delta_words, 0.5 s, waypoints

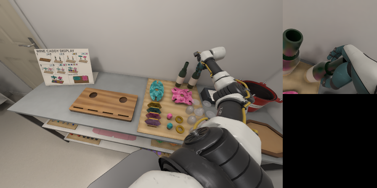R 470 448 663, 0 100 0, 35 0 94, 56, tips 15 12 124, 24 82 125, 6 82 125, -10 40 66, -21 39 59. Base. Head -35 45. Camera 622, 2 74 67, 100 -3 0

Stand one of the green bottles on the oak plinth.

R up 1 tipaway 0 close 23t500512500i500487500m500487500r500500500l500500500 B500500500 E502500
